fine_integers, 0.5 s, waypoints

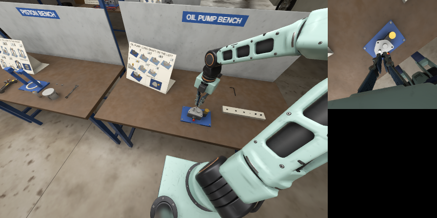R 437 37 157, -1 -1 -100, -46 -89 1, 8. Base. Camera -10 151 671, 56 13 -82, 22 -98 0
43662,3720,15705,30394,-7473,-69,756,0,0,0

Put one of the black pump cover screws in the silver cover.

42697,7334,10904,31353,-2096,-66,0,0,1,-1
